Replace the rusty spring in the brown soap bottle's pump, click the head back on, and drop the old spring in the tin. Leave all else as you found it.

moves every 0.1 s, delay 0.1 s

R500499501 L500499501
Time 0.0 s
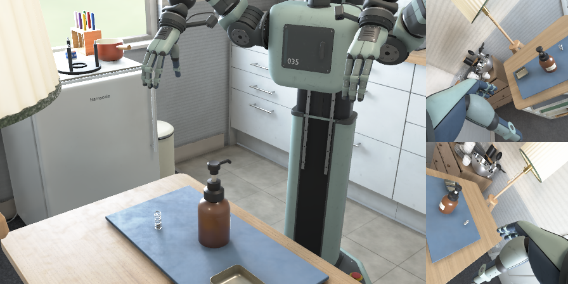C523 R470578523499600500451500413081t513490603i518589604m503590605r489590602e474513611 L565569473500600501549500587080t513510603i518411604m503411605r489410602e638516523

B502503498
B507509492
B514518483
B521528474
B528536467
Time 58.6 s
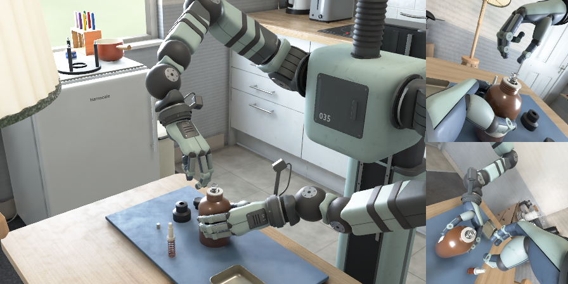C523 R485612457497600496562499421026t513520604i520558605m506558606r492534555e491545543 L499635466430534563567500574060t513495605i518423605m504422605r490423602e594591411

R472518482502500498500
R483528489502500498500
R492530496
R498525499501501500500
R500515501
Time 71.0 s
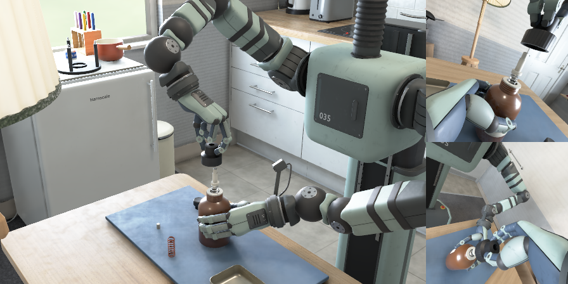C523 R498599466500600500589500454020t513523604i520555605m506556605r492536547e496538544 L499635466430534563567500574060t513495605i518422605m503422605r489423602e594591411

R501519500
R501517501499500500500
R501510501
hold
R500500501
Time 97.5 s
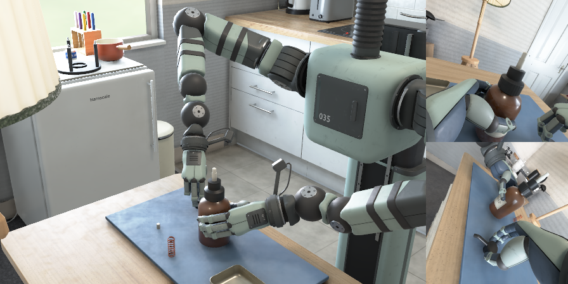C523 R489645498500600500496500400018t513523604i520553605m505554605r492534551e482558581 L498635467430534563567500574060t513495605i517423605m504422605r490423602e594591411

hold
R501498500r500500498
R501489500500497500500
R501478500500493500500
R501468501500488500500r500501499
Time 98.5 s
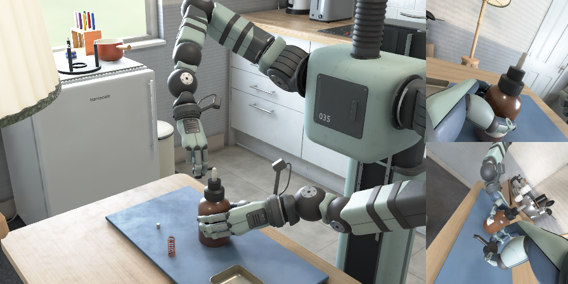C523 R489621498500600500532500405018t512523604i520553605m505554605r492536547e488548586 L498635467430534563567500574060t513495605i517422605m504422605r490423602e594591411

R501461499500480501500
R502464497500480501500
R504469492500481500500
R505473486500481500500
R507480480500481500500
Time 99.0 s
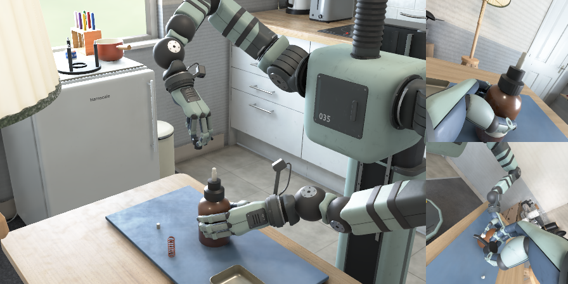C523 R490603494499600500563500422018t512523604i520553605m505554605r492536547e492540579 L498635467430534563567500574060t513495605i518422605m504422605r489423602e594591411

R508485475500481500500
R510491470500481500500
R511496466500481500500
R511499465500481500500
R511500467500481500500
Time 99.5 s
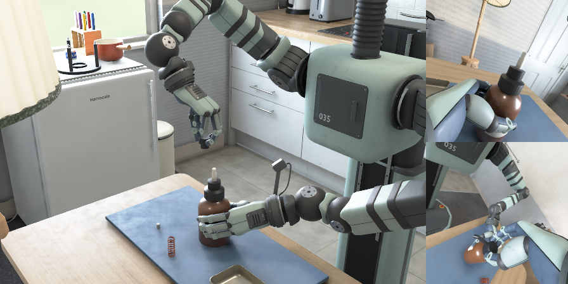C523 R494599478500600500586500449018t512523604i520553605m505554605r492536547e493538557 L498635467430534563567500574060t513495605i518422605m504422605r489423602e594591411

R510501473500482500500 Lt501468495r501506500
R508503478500484500500
R506506483499489500500
R504508486499493500500
R503505493
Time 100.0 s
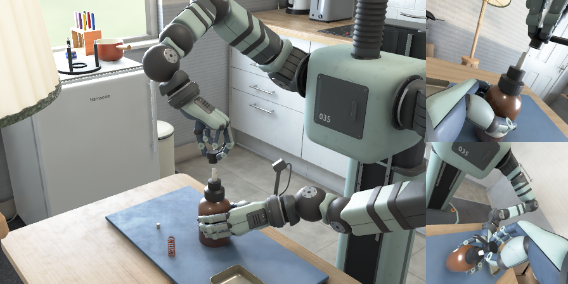C523 R498601466500600500596500472018t512523604i520553605m505554605r492536547e496541540 L498635466430534563567500574060t513495605i518423605m504422605r490423602e594591411

R501502498500499500500
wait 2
R501499502
hold
Rt504529488i498485494m500487494
R501501502t505530487i498484494m500486494
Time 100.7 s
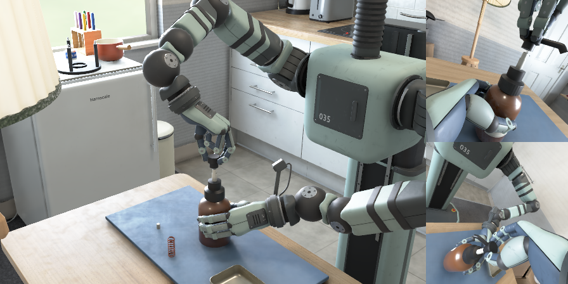C523 R498602465500600500596500473018t512523604i520553605m505554605r492536547e496542539 L498635466430534563567500574060t513495605i518423605m504422605r490423602e594591411

hold
R501502503
R501502503t505528488i496485494
R501502502t504527489i496486494m499487494
R500503501t504525490i496487495m499487495
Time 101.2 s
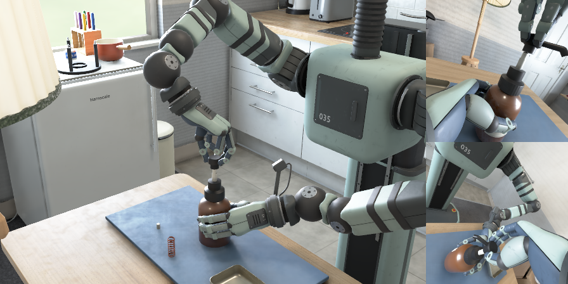C523 R498603466500600500596500473018t512523604i521553605m505554605r492536547e496542539 L498635466430534563567500574060t513495605i518423605m504422605r490423602e594591411

R500505501t504524491m500488495
R501506501
R501508501t504526490i498486495m500487495
R500509502
R500511502
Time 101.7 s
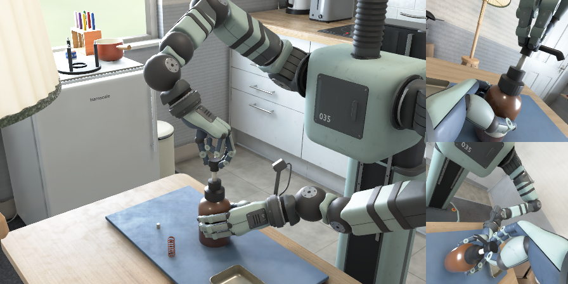C523 R498604466500600499596500473018t512523604i520553605m505554605r492536547e495542539 L499635466430534563567500574060t513495605i518422605m504422605r490423602e594592411

R500511502501507500500
R500511501501520500500
R501508502501530500500t505527489i498485494e486504525
R501508503501534500500i498485495m499486494
R500509502501535500500i498486495
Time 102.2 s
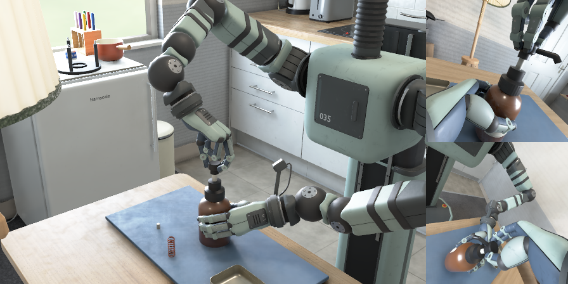C523 R499606466500600499584500446018t511523604i520553605m505554605r492536547e491543548 L499635467430534563567500574060t512495605i518422605m504422605r490423602e593591411

R500509501501535499500t506528489
R500506502501527499500
R500501503501514500500
R500499502 Lt503468495m500511499
hold
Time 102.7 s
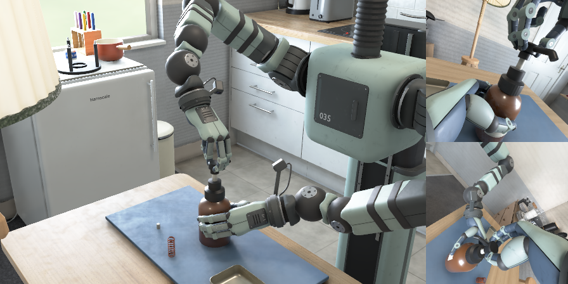C523 R498606466499600499554500416017t511524604i521553605m504554605r492536547e490542555 L499635467430534563567500574060t513495605i518423605m504422605r490423602e594591411

Rt504527489
hold
hold
hold
hold
R501499501
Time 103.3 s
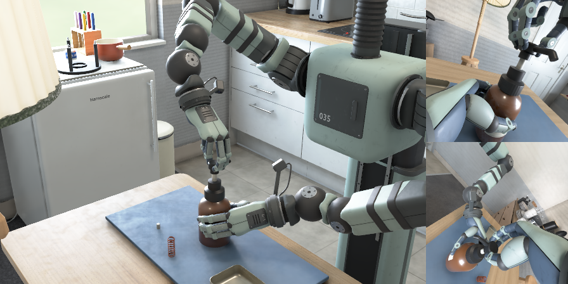C523 R498606466499600500554500416017t511524604i521553605m504554605r492536547e490541555 L498635467430534563567500574060t513495605i518423605m503422605r490423602e594591411

R501498501
R501497501
R500496501
R501496501
Rt504526490
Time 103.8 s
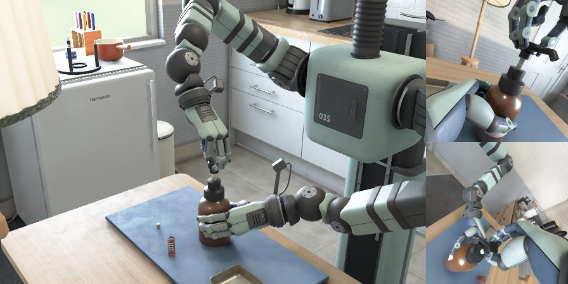C523 R498605466500600500553500415018t511524604i521553605m504554605r492536547e490541555 L498634467430534563567500574060t513495605i518423605m503423605r490423602e594591411

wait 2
R501499501t502513496i499493498m500493497 Lt501483499i500508500m500505500r500503500
R501500501t501500500i500500501m500499500 Lt499500500i499500500m500501500r500500501
R501500501t500499500i500501500m500501500 Lt500501500i500499500m500499500r500499500
Lr500499500
R500500501t500500499i500501499m500501499 Lt501499500i500499500m500499500r500499500
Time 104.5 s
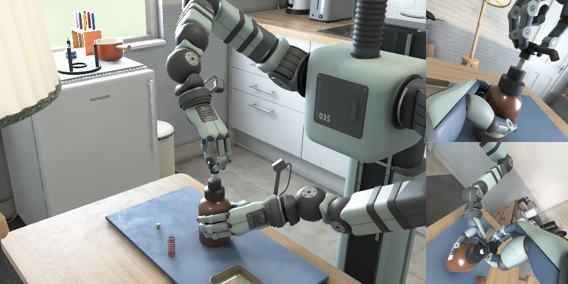C523 R499605466499600500554500416022t511521604i521554606m504556606r492536547e490541555 L498635466430534563567500574064t513498605i518421605m503421605r490422602e594591411

Rm500501500 Lt501500500i500499500m500498500r500498500
Rt500496500i500505500m500505500 Lt500504500i500495500m500495500r500495500
R501497501t501493500i499508500m500508500r500499504 L502499499t500510499i500493500m500492500r500492500
R501487502t501491501i499511500m501510500 L510495493t500511499i500492499m500491500r500492500
R500475504r500499505 L519491485t500499500i500502500m500503500r500503500
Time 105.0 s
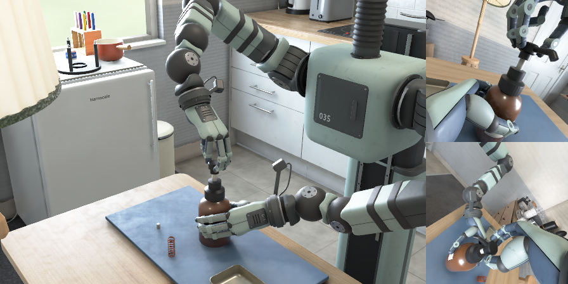C523 R498605466500600500554500416033t511516604i520561605m504562605r492535549e491540556 L499634466430534563567499574077t513504604i518414605m503415605r490415602e596591411

R496466512t501496500r500499504 L523486477499501500500t500490501i500510501m500509500r500509500
R490465522r500499504 L522485474497503500500t499486501i500513501m500511500r500511500
R482473534 L513486477494507500500t499489500i500512500m500510500r500510500
R476482544e500500535 L503490483490512500500t500491500i500510500m500510500r500510500
R474487549 L496491487487515501500t500491500i500510500m500511500r500511500
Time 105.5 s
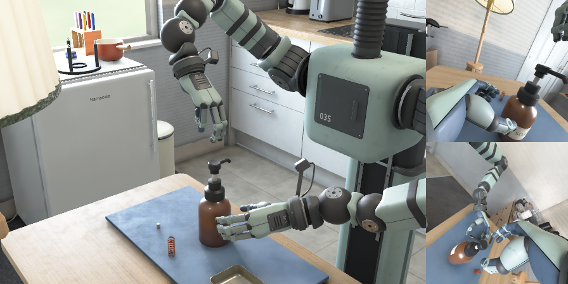C523 R492589479499600500553500415044t512511604i520567605m505567606r492534555e493536569 L508628454436539567574506567051t512492605i518429606m503427606r490428602e611582408

R474489549 L494491487486515501500t500491500i500510500m500511500r500510500
R477489545 L494491486486514500500t500493500i500505500m500505500r500505500
R480490541 L494491486487514500500t500498500i500503500m500505500r500503500
R485492532 L493490486487515501500t500500499i500502499m500501499r500502500
R489494522 L493490486487515501500t500493498i500506499m500504499
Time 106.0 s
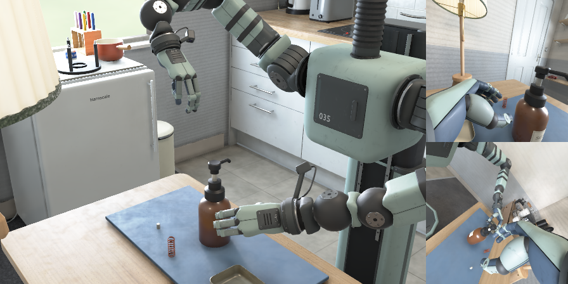C523 R480584500500600499553499415044t512511604i520567605m505567606r492534555e496536585 L505624447452554570587519545034t513484605i518438606m504438606r490437602e611574409

R495497511 L493491486486514501500t500498500i500501500m500501500
L493492488486514500500i500499500
L493492490487515500500
L493492491487515500500t500501500
L492493493486514501500
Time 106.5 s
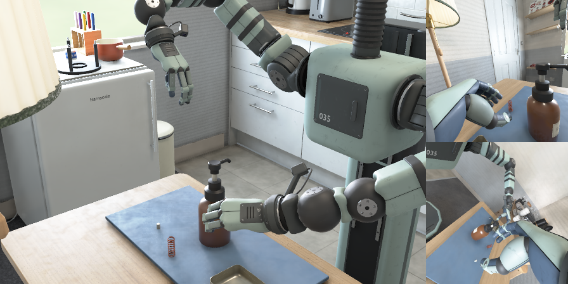C523 R478583504500600500553500415044t512511604i520567605m505567606r492534555e497536586 L502621440470570565595527514030t512482605i518439605m504439605r490439602e604567411

L492494496486514501500
L490495498487515501500
L489496499487515500500
L487498502486514500500
L486499505486514501500
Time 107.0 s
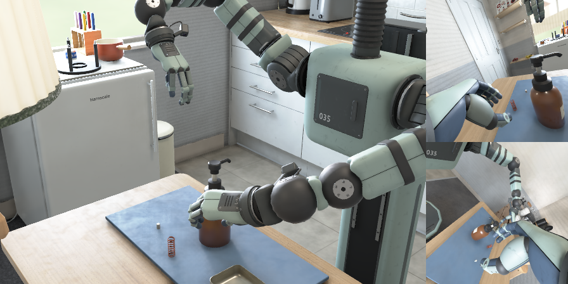C523 R478583504500600500553500415044t512511604i520567605m505567606r492534555e497536586 L497619438485584552594528482031t512483605i518439605m504439605r490439602e592561415

L484500510487514501500
L483502513487514501500
L483504516487514501500
L483504517487515501500
L482504518486515500500
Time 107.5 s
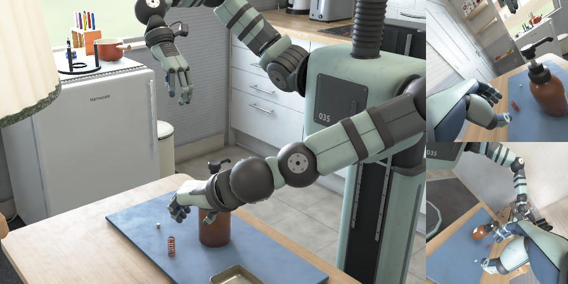C523 R478583504500600500553500415044t512511604i520567605m505567606r492534555e497536586 L488621443495594533585522453031t512483605i518439605m504439605r490439602e577558424

L483505518486514500500
L485506517487514501500
L487509514488513501500
L490513511489512501500
L492516509490510501500
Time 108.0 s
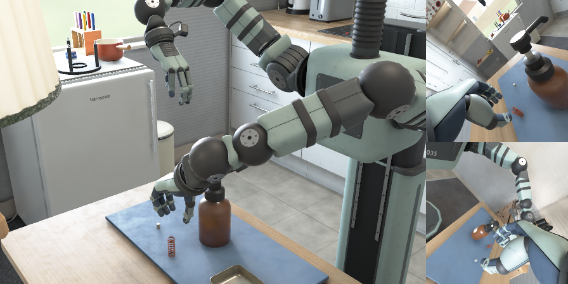C523 R478583504500600500553500415044t512511604i520567605m505567606r492534555e497536586 L480625451500599511570508429031t512483605i518439605m504439605r490439602e563558436

L496518506492508500500
L499518503495506500500
L501512501497503500500
hold
hold
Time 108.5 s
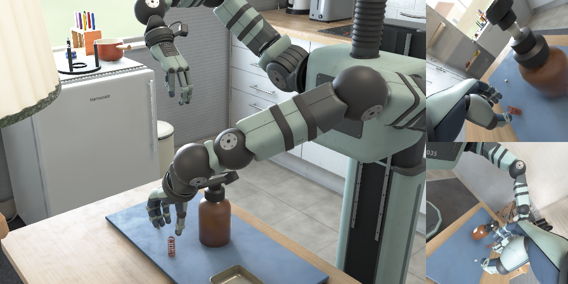C523 R478583504500600500553500415044t512511604i520567605m505567606r492534555e497536586 L477633452500600500561500421031t512483605i518439605m504439605r490439602e558561440

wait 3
L502499499
R501499500
hold
hold
L504509501t500499500i500501500m500501500r500501500
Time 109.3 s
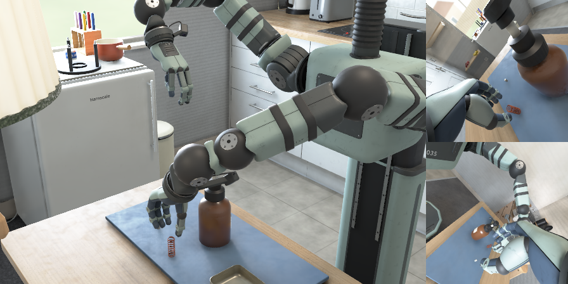C523 R478583504500600500553500415044t512511604i520567605m505567606r492534555e497536586 L478633452500600500562500421031t512483605i518439605m504439605r490439602e558561440

L505518502t500498500m500502500r500502500
L504520501t500495500i500504500m500505500r500506500
L502515501t500495500m500505500
L502508500t500495500i500504500m500505500r500506500
L502502500t500495500i500504500m500505500r500506500
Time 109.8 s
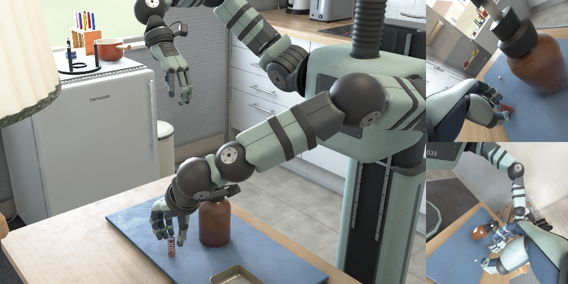C523 R478583504500600500553500415044t512511604i520567605m505567606r492534555e497536586 L479641453500600500561500421020t513477605i518443605m504444605r490445602e557564440

Lt500496500i500504500m500505500r500506500
Lt500496500i500504500m500505500r500506500
Lt500495500i500504500m500505500r500506500
Lt500495500i500504500m500505500r500506500
Lt500500499i500504500m500500499r500506499
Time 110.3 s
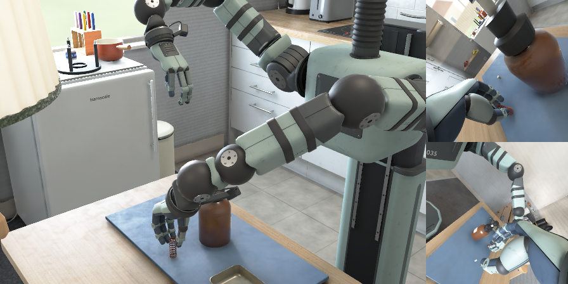C523 R478583504500600500553500415044t512511604i520567605m505567606r492534555e497536586 L479641453500600500562500421009t513472605i518449605m503450606r490454603e557564440

Lt500501499i500504500m500500499
Li500505500
Li500505500
Li500505500
Lt500497499i500501499r500499500
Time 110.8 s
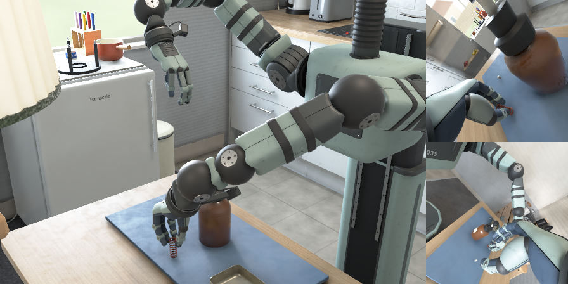C523 R478583504500600500553500415044t512511604i520567605m505567606r492534555e497536586 L479641453500600500562500421008t513474604i518455605m503450605r490458602e557564440

L502498500500500501500t500493498i500502498m500502499
L502489500499500503500t501490498i499502498m500503499
L504479499497500504500t500496500i500501500
L510474495494500507500t500497499e516474495
L517477489492500510500t499497499i500501500m500505498
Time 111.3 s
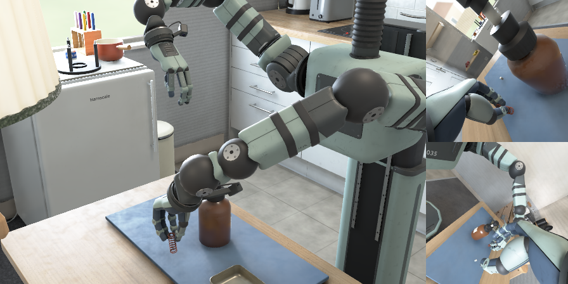C523 R478583504500600500553500415044t512511604i520567605m505567606r492534555e497536586 L479636452496600497562500421004t513470604i517457604m503449606r490457602e561557439

L526484481491500512500t499496498
L533491475490500512500t499494499i500502499m500506498r500502500
L538496471490500513500
L541499470490500513500t500493498
L541501469490500513500
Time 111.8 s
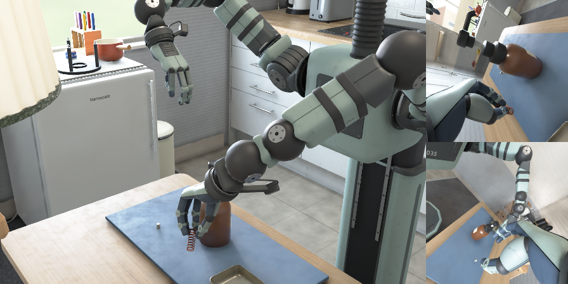C523 R478583504500600500553500415044t512511604i520567605m505567606r492534555e497536586 L496630438472594479562500421003t513470604i518459604m503450606r490459602e580543432

L539502470490500512500t499492497i499502499m501507497
L532503476491500511500t499494498m501506497
L525504483492500509500t498496499i500501500e524503486
L517507488494500507500m501505498e516507488
L511510492496500505500t499495499
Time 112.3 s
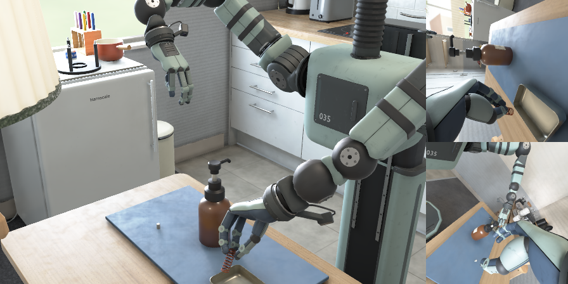C523 R478583504500600500553500415044t512511604i520567605m505567606r492534555e497536586 L509631427456583466562500421002t513470604i517459604m503451605r490459602e595541425

L506508496t499494498
Li500502499m500505498
Lt499493498r500501500
L501499501m500506498
hold
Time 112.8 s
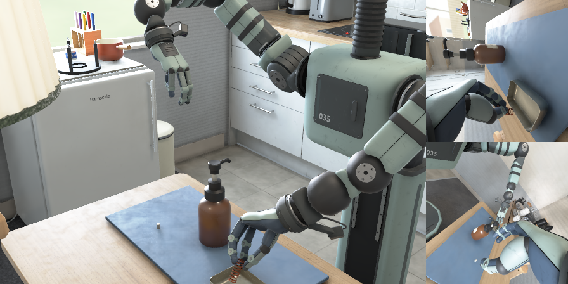C523 R478583504500600500553500415044t512511604i520567605m505567606r492534555e497536586 L511634425453581464561500421001t513469604i518460604m503451606r490460602e595543424

hold
L503508499t499493497i499502499
L504516498t499494498i500502500m501505498
L504519499t500498499i500501500m500502499
L502515500t500501500i501500500m500499500
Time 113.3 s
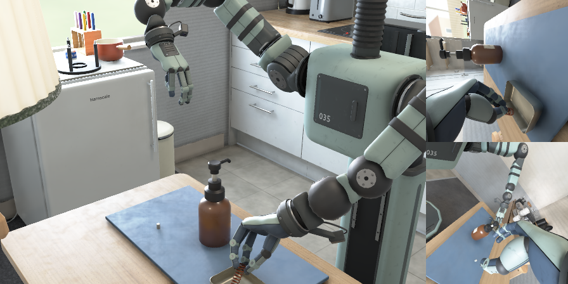C523 R478583504500600500553500415044t512511604i520567605m505567606r492534555e497536586 L512638425454581464561500421001t513469604i518460604m503451606r490460602e594546422

L501508500i500499500r500499500
Lt500501500i500498500m500499500r500498500
Lt500501500i500498500m500499500
Lt500503500i500496500m500497500r500496500
Lt500506500i500490500m500494499r500491500
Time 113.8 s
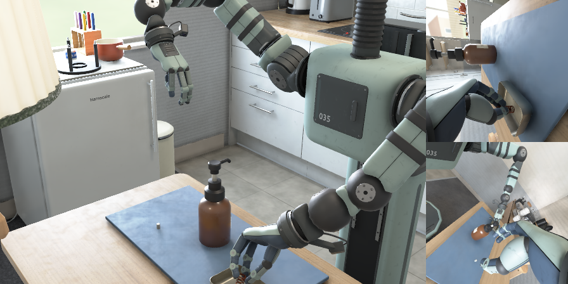C523 R478583504500600500553500415044t512511604i520567605m505567606r492534555e497536586 L512641425454581464562500421005t513471604i518458604m503449606r490458602e593548422

Lt500509500i500485501m500492499r500488500
Lt500511500i500484501m500490499r500487500
Li500488501m500493500r500489500
Lt500504500r500490501
hold
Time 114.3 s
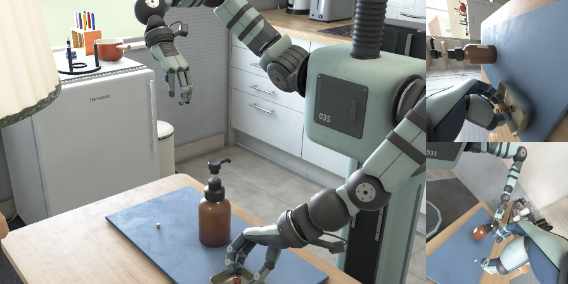C523 R478583504500600500553500415044t512511604i520567605m505567606r492534555e497536586 L512641425454581464562500421032t513483604i518439605m503438605r490442602e593548422

L501497501r500497500
L501489501
L502478501t500502500i500498500m500499500r500498500
L504467502502500498500t500505500i500495500m500495500r500495500
L506459504504500495500t500508500i500492500m500492500r500492500
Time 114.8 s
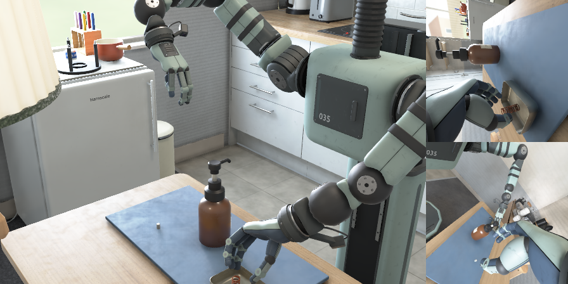C523 R478583504500600500553500415044t512511604i520567605m505567606r492534555e497536586 L513633425454582465561501421037t513486604i518436605m503436605r490435602e597542424

L508454507507500491500t500510500i500490500m500490500r500490500
L510453509509500488500t500509500i500491500m500492500r500491500
L511455509510500488500
L511458508509500488500
L509465506507500490500
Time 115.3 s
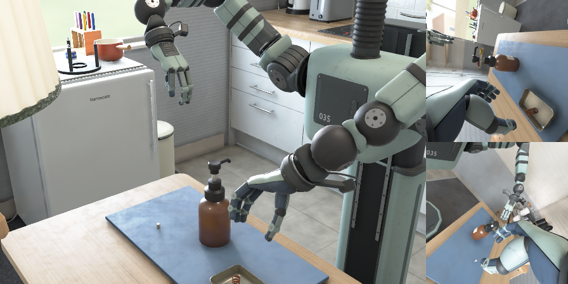C523 R478583504500600500553500415044t512511604i520567605m505567606r492534555e497536586 L517613429469592477561501421058t513496604i518425605m503425605r489424602e605530433

L507473505506500492500
L505485504
hold
hold
hold
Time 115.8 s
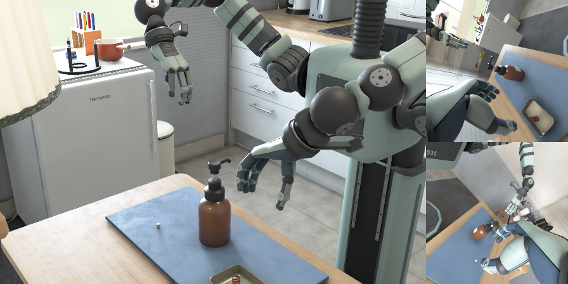C523 R478583504500600500553500415044t512511604i520567605m505567606r492534555e497536586 L520603431478596483562500421059t513497604i518424605m503425605r489424602e607528435

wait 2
L500500501
hold
L500500500
L501500500
hold
L500501500
L495510498
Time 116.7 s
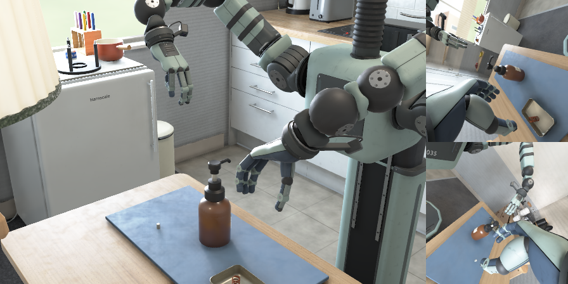C523 R478583504500600500553500415044t512511604i520567605m505567606r492534555e497536586 L520604431478596483562500421059t513497604i518424605m503425605r489424602e606528435

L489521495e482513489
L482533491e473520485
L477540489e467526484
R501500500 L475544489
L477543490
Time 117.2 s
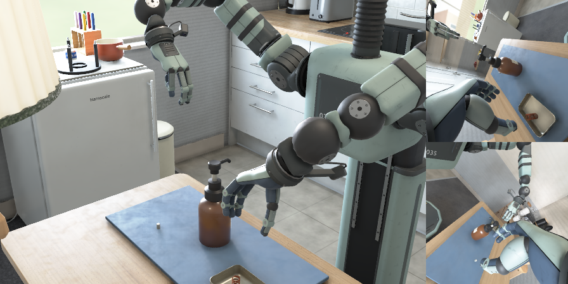C523 R478583504500600500553500415044t512511604i520567605m505567606r492534555e497536586 L510621426478596483562500421059t513497604i518424605m503425605r489424602e592538429

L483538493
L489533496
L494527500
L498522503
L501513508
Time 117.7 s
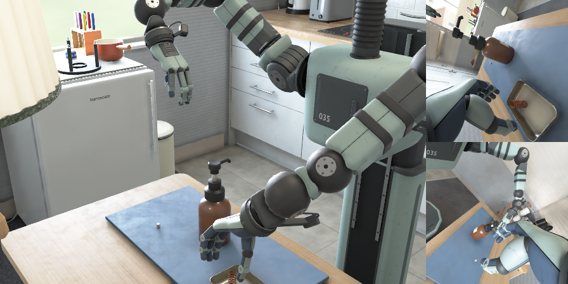C523 R478583504500600500553500415044t512511604i520567605m505567606r492534555e497536586 L503637424478596483562500421059t513497604i518424605m503425605r489424602e582549426

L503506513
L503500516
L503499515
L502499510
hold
